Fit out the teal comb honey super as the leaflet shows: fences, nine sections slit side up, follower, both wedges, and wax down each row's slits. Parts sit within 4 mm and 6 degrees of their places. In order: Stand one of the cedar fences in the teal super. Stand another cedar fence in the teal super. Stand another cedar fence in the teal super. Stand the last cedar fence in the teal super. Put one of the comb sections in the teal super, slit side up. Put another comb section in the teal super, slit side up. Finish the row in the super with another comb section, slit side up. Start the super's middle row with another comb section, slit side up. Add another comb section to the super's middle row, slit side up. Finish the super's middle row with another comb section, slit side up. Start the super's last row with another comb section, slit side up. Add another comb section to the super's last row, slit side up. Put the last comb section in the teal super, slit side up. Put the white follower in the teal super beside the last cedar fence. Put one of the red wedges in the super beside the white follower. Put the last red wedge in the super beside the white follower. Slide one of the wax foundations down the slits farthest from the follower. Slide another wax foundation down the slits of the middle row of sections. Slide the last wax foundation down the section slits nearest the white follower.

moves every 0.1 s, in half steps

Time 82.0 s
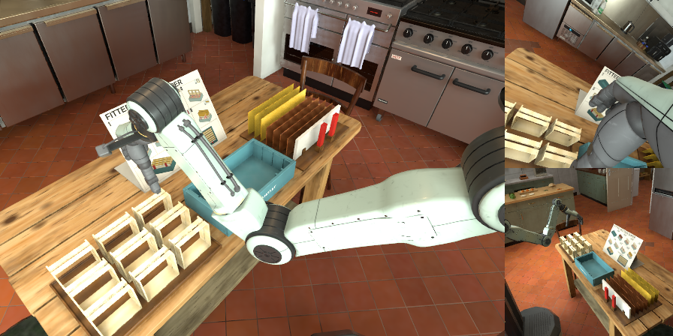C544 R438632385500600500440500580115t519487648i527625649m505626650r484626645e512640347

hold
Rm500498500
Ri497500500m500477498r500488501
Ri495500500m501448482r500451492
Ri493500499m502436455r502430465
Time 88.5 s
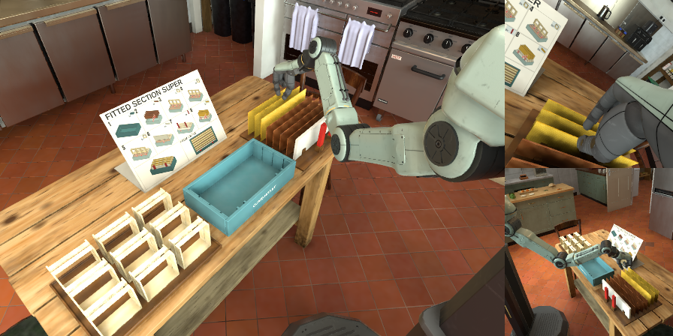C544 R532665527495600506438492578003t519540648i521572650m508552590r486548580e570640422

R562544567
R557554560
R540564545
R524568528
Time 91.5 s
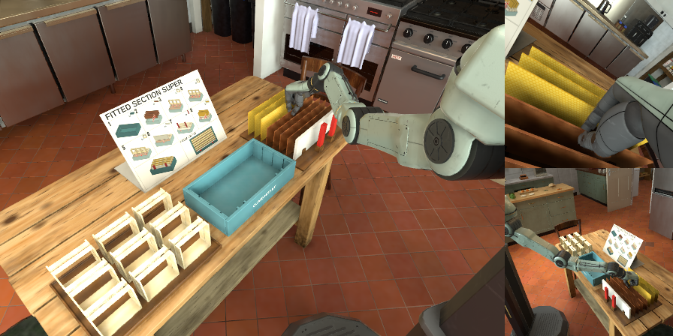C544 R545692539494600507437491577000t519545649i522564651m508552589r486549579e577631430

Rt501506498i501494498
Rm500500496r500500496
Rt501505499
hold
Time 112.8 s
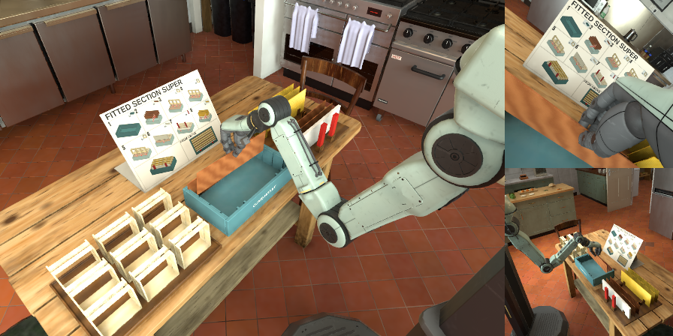C544 R487675454494600508427491567000t519547648i531564650m508565650r486550569e559669376

R500468500
R500476500
hold
R500496500
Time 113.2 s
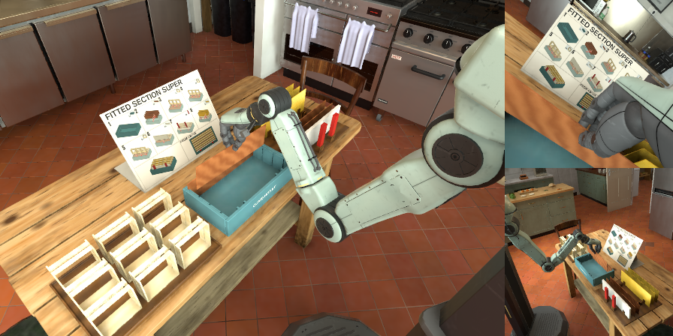C544 R487670454495600508427491567000t519547648i531564650m508565650r486550569e557667379

hold
hold
R499504497504500497500
R496510496506500496500
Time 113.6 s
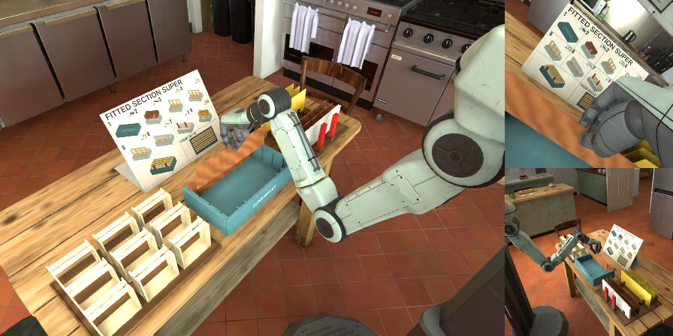C544 R487670454495600509427491567000t519547648i531564650m508565650r486550569e557667378

R494520495507500495500
R496526496505500494500
R499518497504500496500
hold
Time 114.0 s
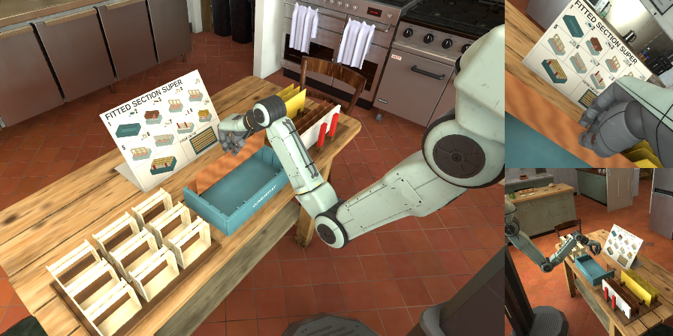C544 R486675453499599513426491567000t519547648i531564650m508565650r486550569e558669375

hold
hold
R498502499
R498506499
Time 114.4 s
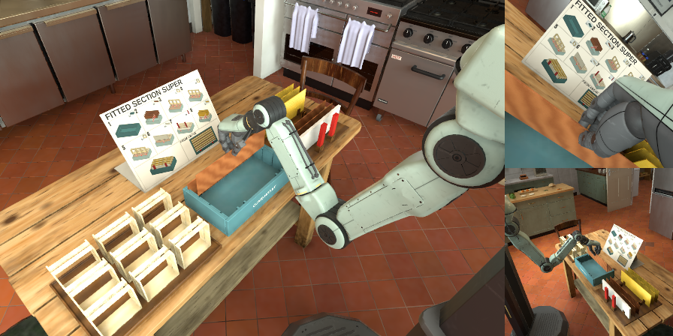C544 R486675453499599513426490567000t519547648i531564650m508565650r486550569e558669375

R500510500
R500514500
R500516500
R500516500
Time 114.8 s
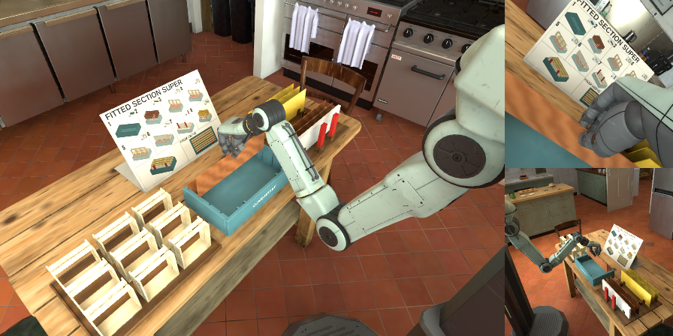C544 R486678453499599513426491567000t519547648i531564650m508565650r486550569e559669374

hold
hold
hold
R501514498
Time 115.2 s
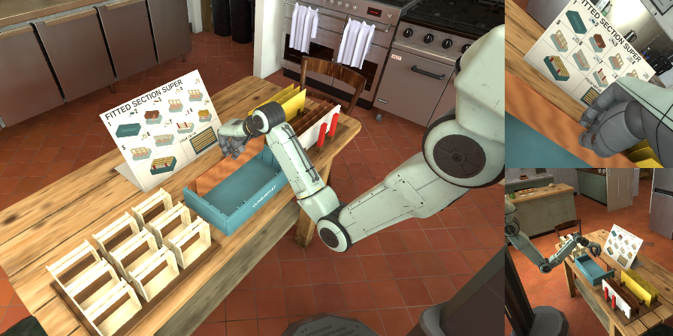C544 R486679453499599513426490567000t519547648i531564650m508565650r486550569e559670373

R501528498
R500544500
R500554500502500501500
R501548498
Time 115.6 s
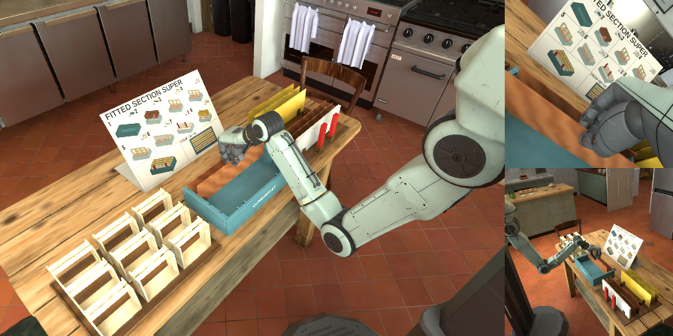C544 R486688453499599513426490567000t519547648i531564650m508565650r486550569e562671370

R501534498
R500520500
R500512500t502506499i499496499r500501500
hold
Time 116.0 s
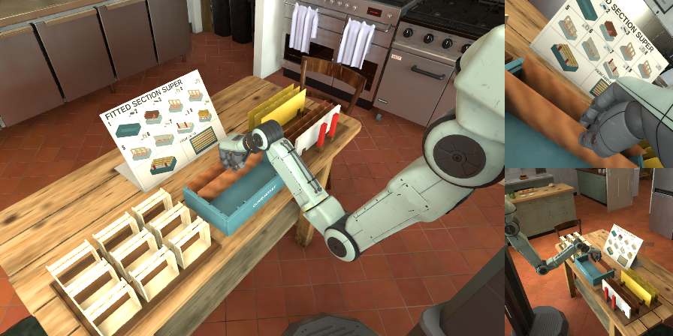C544 R486693453499599514426490567000t519547648i531564650m508565650r486550569e563672368

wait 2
R500504500t502504499i499497499
Rt500501500i500499500m500499500
Rt500499500i500501500m500501500
hold
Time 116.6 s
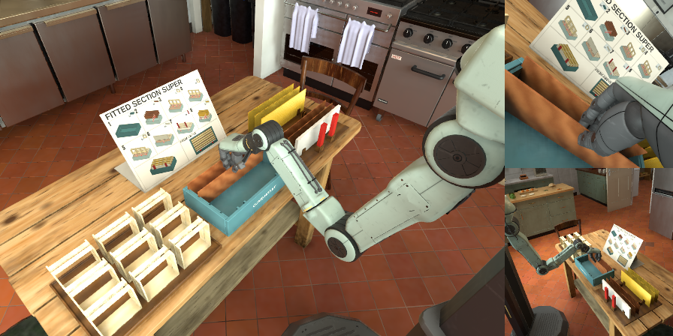C544 R486694453499599514426490567001t520545649i531565651m508566650r486551569e563672368

Rt500499500i500501500m500501500
Ri500501500m500502500
Rt500497500i500503500m500503500
Rt500494500i500508500m500507500r500499503
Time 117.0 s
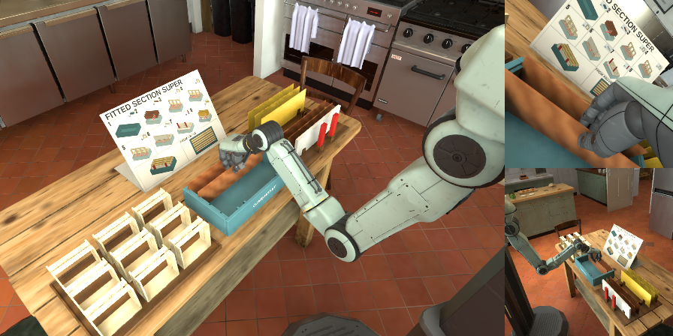C544 R486694453499599514426490567005t520543649i531567650m508569650r486551570e563672368

Rm500505500r500499506
Ri500505500r500499506
Rm500501500r500499506
Rr500499504
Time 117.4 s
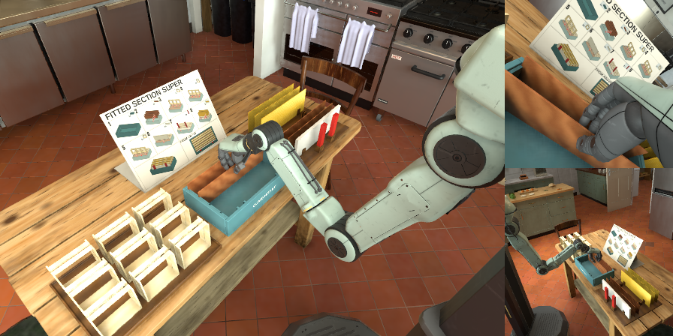C544 R486694453499599514426490567015t520539649i531573650m508573650r487549577e563672368

Rr500499503
hold
hold
R500484500t500501500i500499500r500500501
R500466500
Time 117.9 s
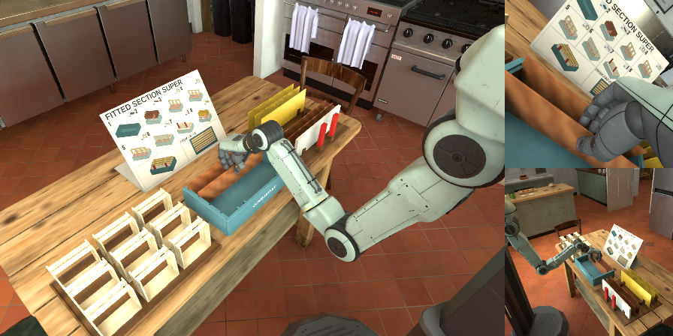C544 R486692453499599514426490567015t520539649i531573650m508573650r487548579e563672368

R504444502
R509432509
R531442536496500498500
R558462563
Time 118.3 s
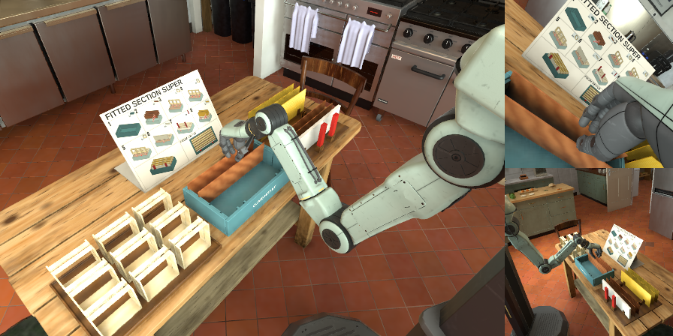C544 R489680456499599514426490567014t520540649i531572650m508573650r487548580e560670374

R571482576496498500500
R574494580494498499500
R574498580494498499500
R573500577496498500500
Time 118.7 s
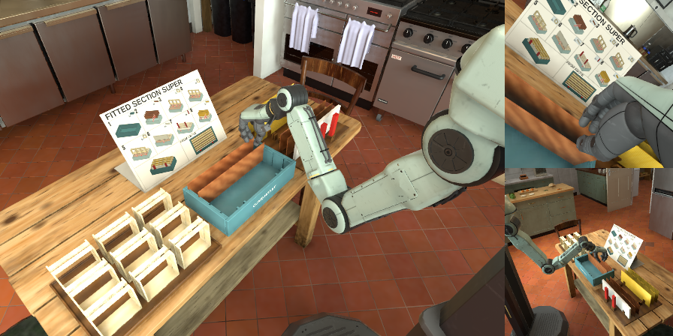C544 R505677473499600509425493566014t520540649i531572650m508573650r487548580e563666386

R575500578496500500500
R575500578
R575500578497500501500
R573500577496498500500
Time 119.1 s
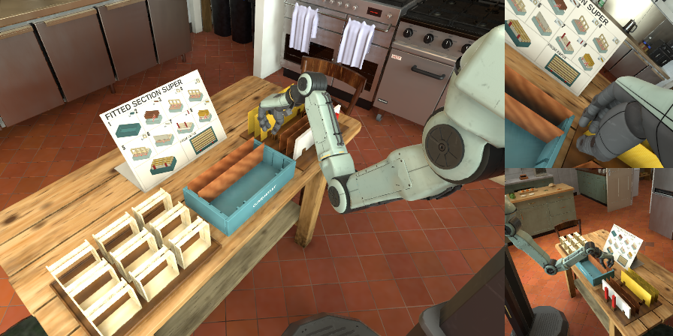C544 R521678490499600506425495566014t520540649i531572650m508573650r487548580e569661397

R572498579496498498500
R572498579496500498500
R575498578497500501500
R575500578497500501500
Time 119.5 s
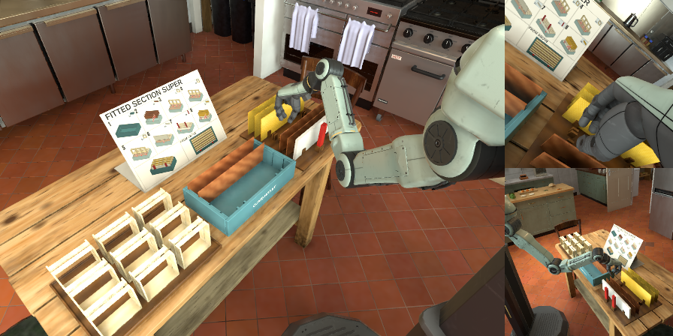C544 R537678508499600502424498565014t520540649i531572650m508573650r487548580e575651411

R575502578498500499500
R571506576
R562518567501500498500
R551528555
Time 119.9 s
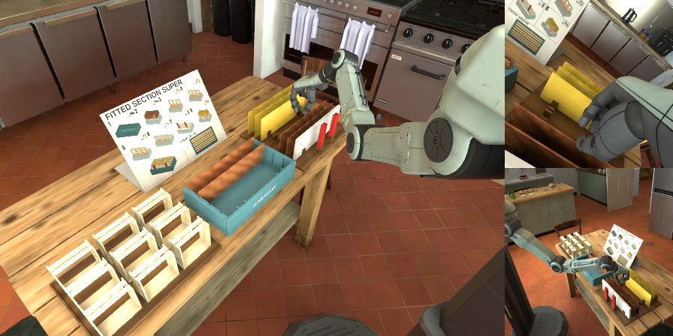C544 R553680524499600500424500565014t520540649i531572650m508573650r487548580e582639424

R532532534
R514530516
R503518504
hold
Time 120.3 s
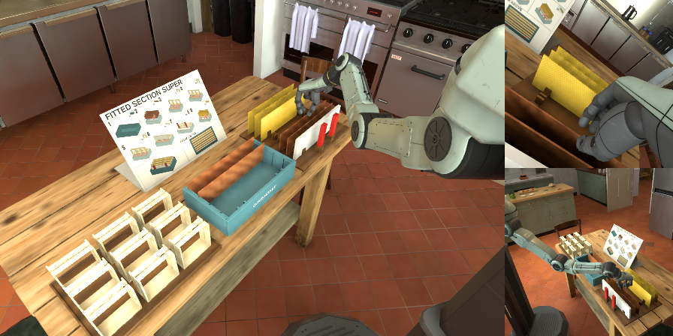C544 R557685529499600500424500565014t520540649i531572650m508573650r487548580e584634428

hold
R497512501
R496524504
R496530504
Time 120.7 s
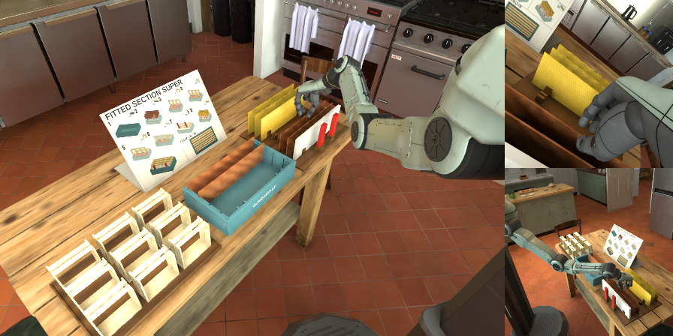C544 R557688529500600501424499565014t520540649i531572650m508573650r487548580e584634428

R497530501
R498522499
R500512500
R500504500
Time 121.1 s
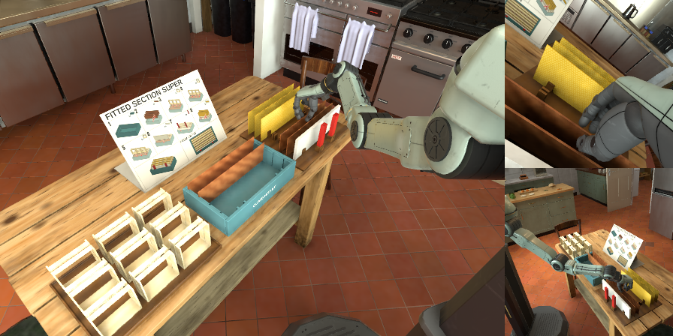C544 R557693530500600501424499565014t520540649i531572650m508573650r487548580e583634428

hold
hold
R501500498t500505500i500495500m500497500
R504500497t500506500i500494500m500495500
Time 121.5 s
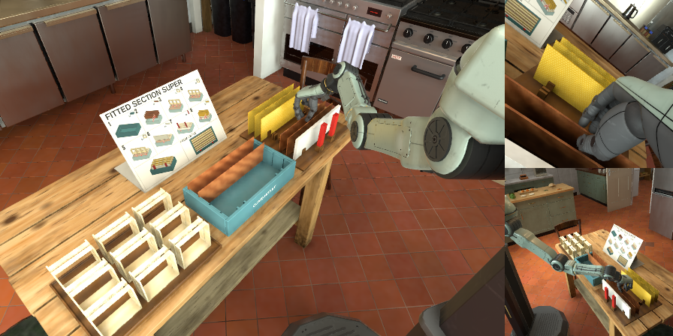C544 R557693530500600501424499565012t520541649i531572651m508573650r487548580e583634427

R504500497t500506499i500493499
Rt500506499i500493499m500495500
R501500498t500505500m500495500
Rt500499500i499500500m500495500
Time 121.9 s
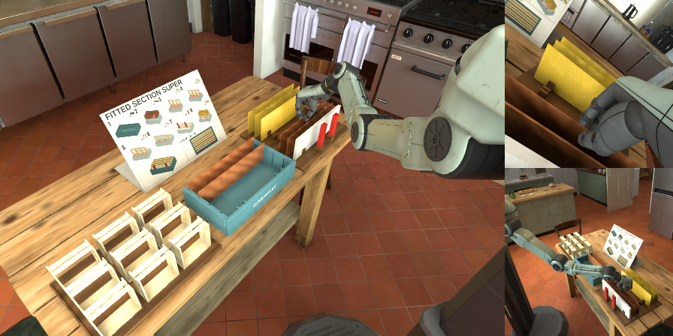C544 R557693529500600501424499565000t520546649i531565650m508566650r487548580e584635427

Rt500501499i499498499m500500499
Rt500506498i499496499m500499499r500500499
Rt501509498r500500496
Rm500498499
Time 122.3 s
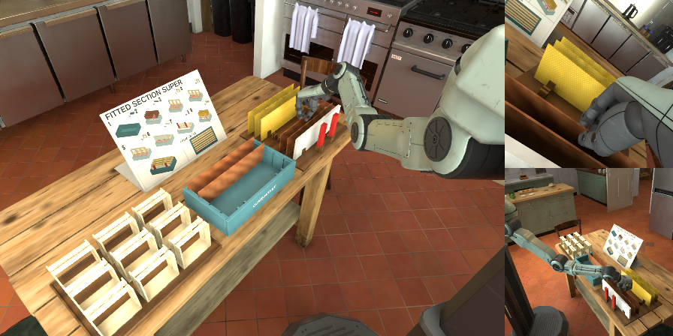C544 R557693529500600501424499565000t520547649i531565651m508566650r487549577e584635427

R500498500i499496498r500500496
R500486500t500506498i499495498m500497499r500500497
R500468500r500500497
R500446500r500500497
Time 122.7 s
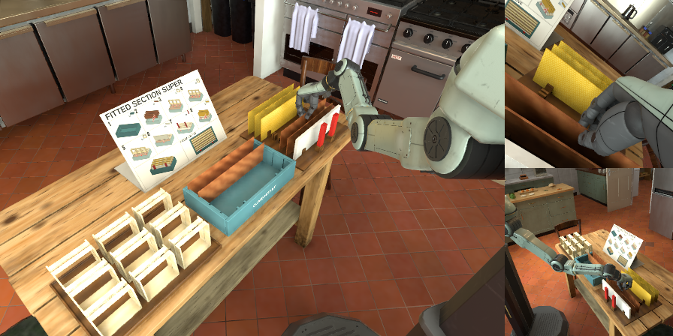C544 R557689529500600501424499565000t520547649i531564650m508565650r487549573e584635427

R499426497r500501497
R494412490
R484410478
R466432456t501507498i499497499r500501498
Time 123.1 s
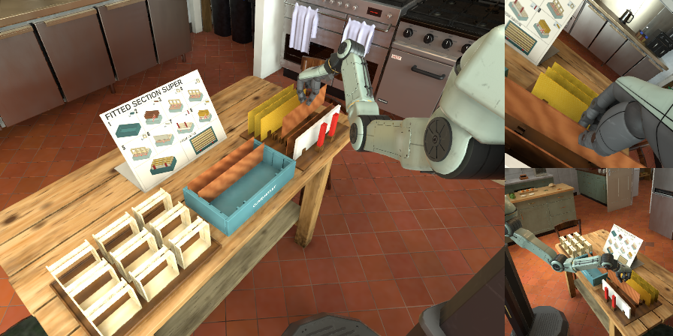C544 R555670526500600502424499565000t519546649i531564650m508565650r487550571e583635427

R451460437
R442482424
R439492417499498502500
R438500415
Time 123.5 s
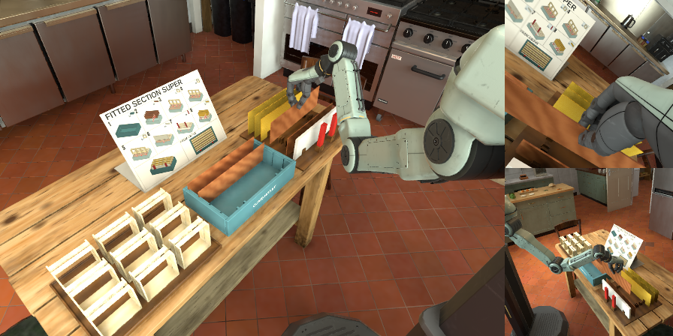C544 R542666509499600502424498564000t519546649i531564650m508565650r486550569e577646417

R436502414498500504500
R435502416
R435502416
R436502414
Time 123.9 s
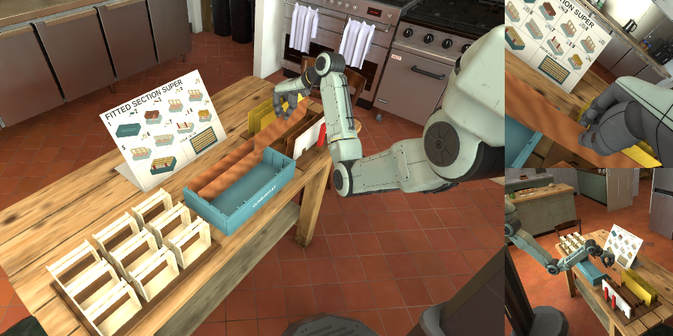C544 R529666490498600502424497565000t519546649i531564650m508565650r486550569e572656405

R436502414499498502500
R437500417
R438500415499500502500
R438502415
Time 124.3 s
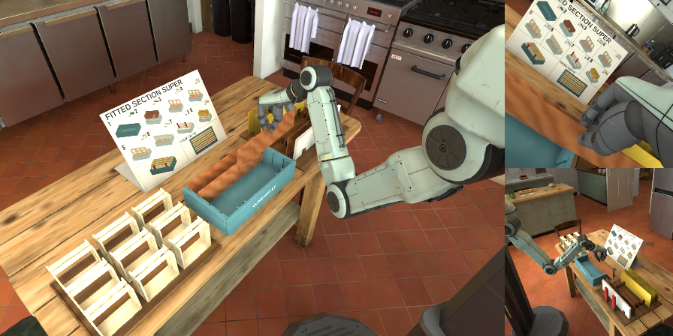C544 R515666472497600503424495565000t519546649i531564650m508565650r486550569e567663393

R438502415499500502500
R437500417
R437500417
R444508425
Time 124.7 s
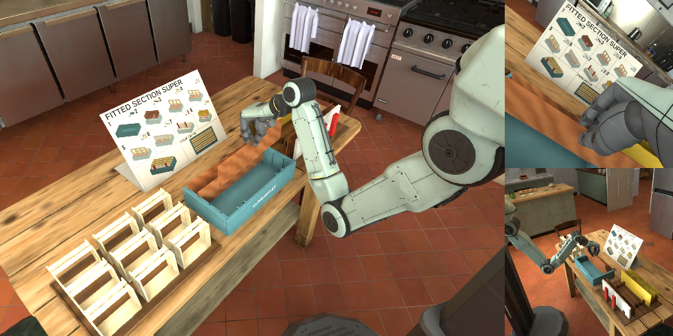C544 R503666455496600503424495565000t519546649i531564650m508565650r486550569e562667382

R454520436
R472528461
R489530486
R498520499
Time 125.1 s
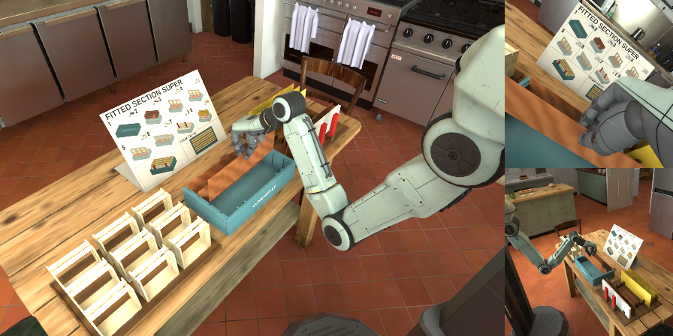C544 R496672446496600503424495565000t519546649i531564650m508565650r486550569e562670374

R501508503
hold
hold
R500500500502502501500
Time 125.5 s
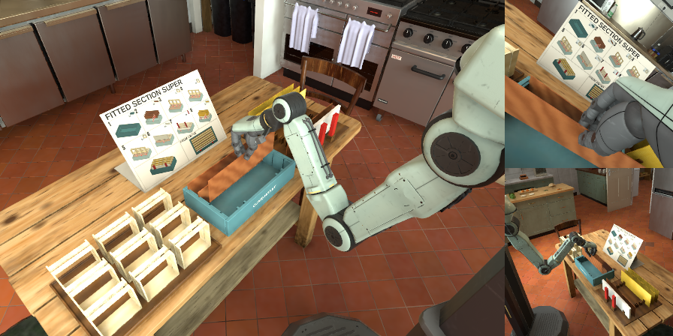C544 R496673446496600503424495565000t519546649i531564650m508565650r486550569e563670374

R500504500503504499500i500497499m499497498
R500508500502504496500
R500510500502504496500
R500508500
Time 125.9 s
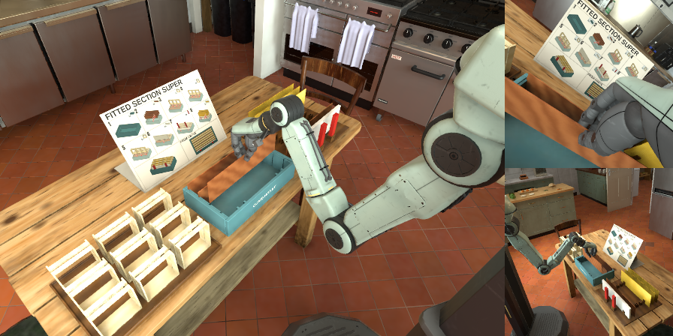C544 R496674447498600505426495567000t519546649i531564650m507565649r486550569e563671373

hold
hold
hold
R500502500497500501500
R500506500
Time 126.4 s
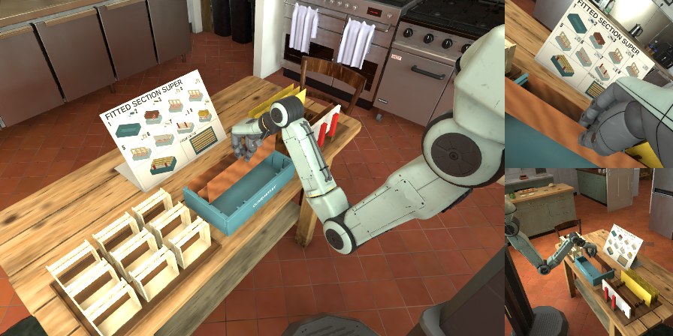C544 R496675446498600503426496567000t519546649i531564650m507565649r486550569e563671372

R502512501497500501500
R502516501
R500516500
R500514500
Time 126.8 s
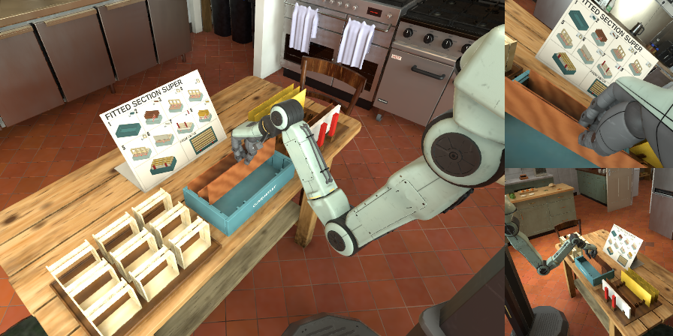C544 R496678446497600503426496567000t519546649i531564650m507565649r486550569e564671371

R500508500
hold
R500500500
hold
R500502500
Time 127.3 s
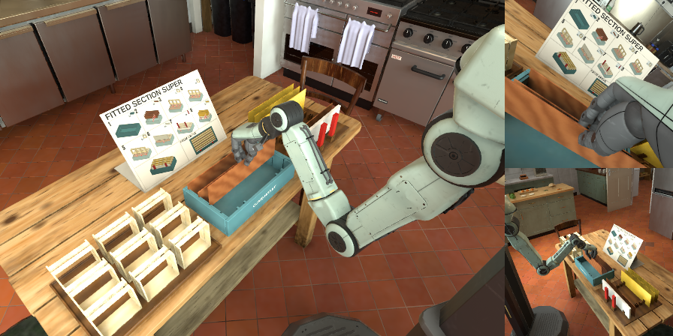C544 R496679447497600503426496567000t519546649i531564650m507565649r486550569e565672371

R500512500
R500526500
R500544500
R498554499
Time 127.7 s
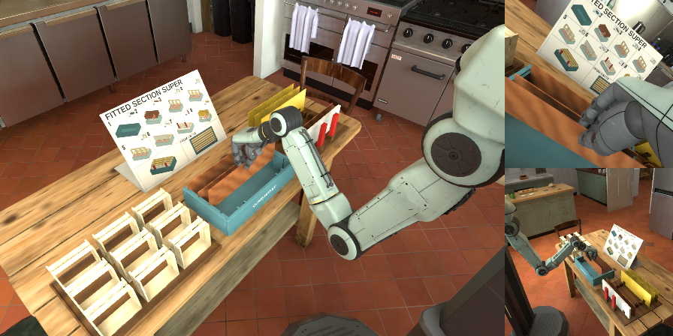C544 R496685447497600502426496567000t519546649i531564650m507565649r486550569e566672368

R498548499
R501534498
R501520498
R500510500
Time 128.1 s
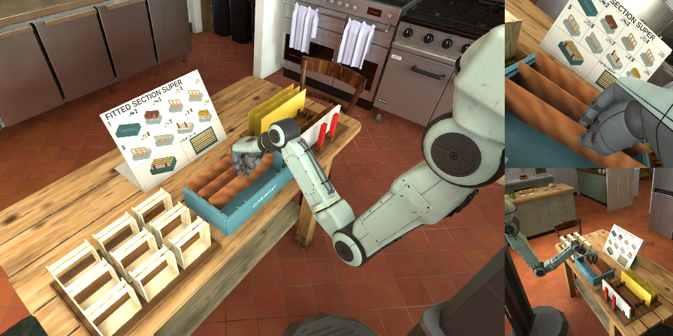C544 R496693446497600503426496567000t519546649i531564650m507565649r486550569e568674365

hold
R500502500
hold
hold
Rt501505498i499498499m500498499
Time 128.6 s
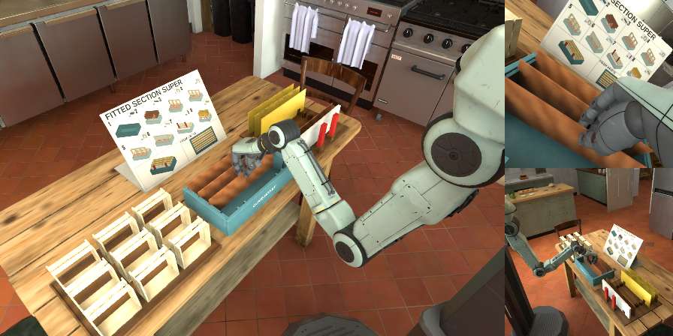C544 R496694446497600503426496567000t519546649i531564650m507565649r486550569e569674365

Rt500502500i500499500m500499500
Rt500499500i500501500m500501500
hold
Rt500499500i500501500m500501500
Rt500499500i500501500m500501500
Rt500497500i500503500m500503500
Rt500494500i500508500m500507500r500499503
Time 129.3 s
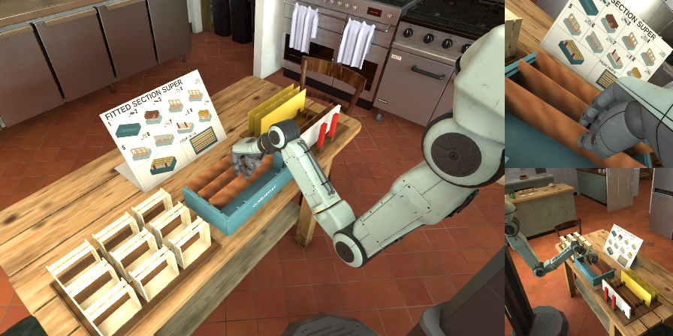C544 R496694446497600503426496567005t519543649i531567650m508568649r486550569e569674365

Rr500499506
Rr500499507
Ri499501500r500499506
Rr500499504
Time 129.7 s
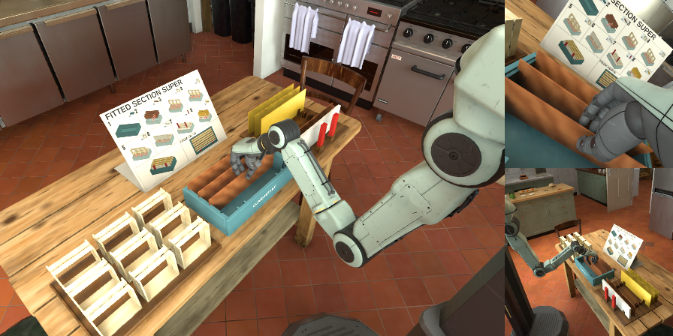C544 R496694446497600503426496567015t519539649i531574650m508574650r487549577e569674365

Rm501500500r500500503
Rr500500502
hold
hold
R500486500t500501499m500499500
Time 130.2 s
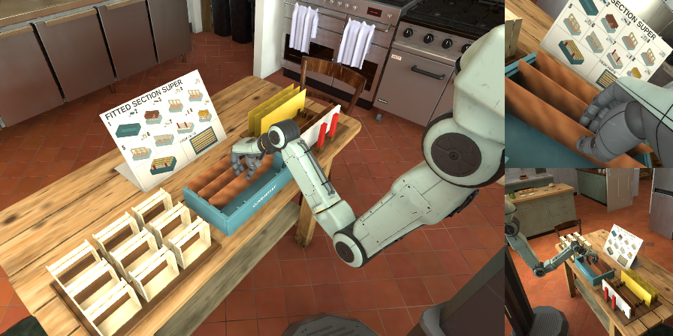C544 R496693446497600503426496567015t519539649i530573650m509574650r487548580e569674365

R502468501
R502444501
R507430508
R529440535
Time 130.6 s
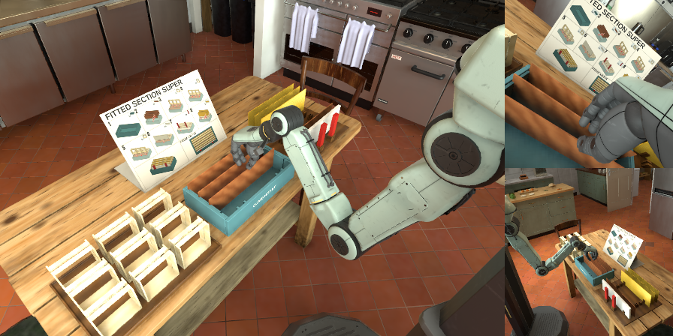C544 R497683447497600503426496567014t519540648i530573650m508573649r487548580e566672369

R553462563
R567482576498498499500
R572494579
R569498580
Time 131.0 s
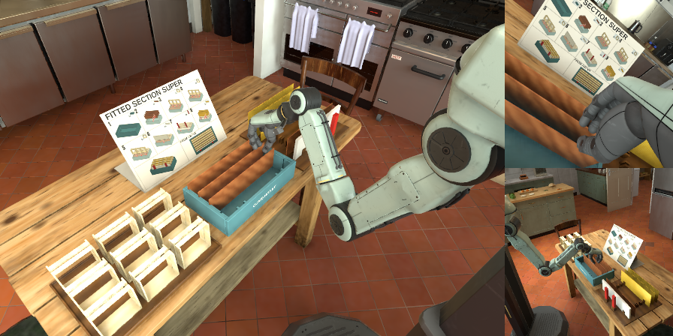C544 R512678465497600502425497566014t519540648i530573650m508573649r487548580e567669380

R568498579499500497500
R569500580
R569500580501498498500
R570500578
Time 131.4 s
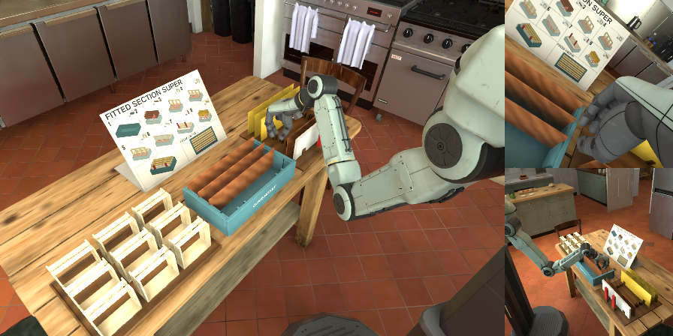C544 R527678482498600501424498565014t519540648i530573650m508573649r487548580e571664392

R570498578
R569498580500500500500
R569500580
R570500578501500498500
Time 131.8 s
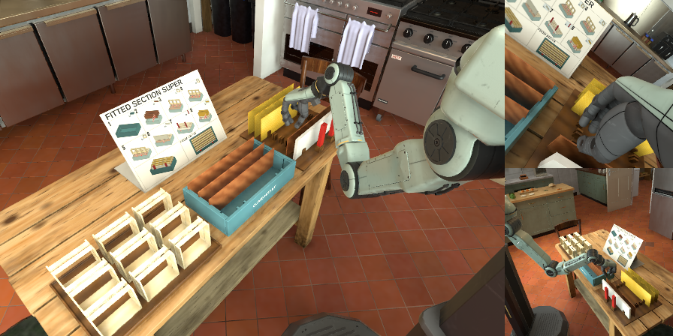C544 R543678500498600500424499565014t519540648i530573650m508573649r487548580e577657404

R570500578501498498500
R570500578
R568506577
R560516568
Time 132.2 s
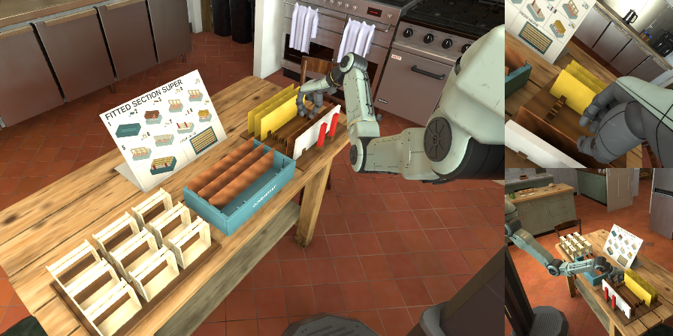C544 R558679517499600500423499564014t519540648i530573650m508573649r487548580e584646417

R548526556
R531530536
R513528518
R502518505
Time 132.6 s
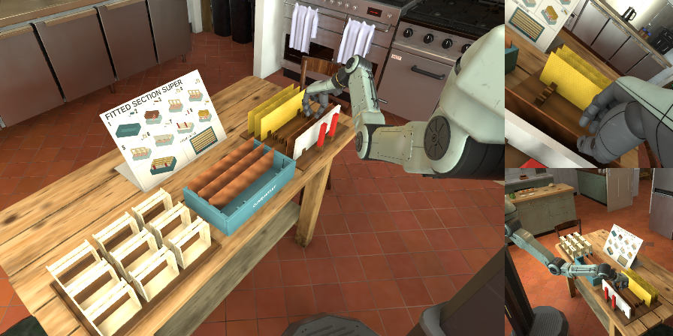C544 R564685524499600500423499564014t519540648i530573650m508573649r487548580e587640423

hold
hold
hold
R497510501
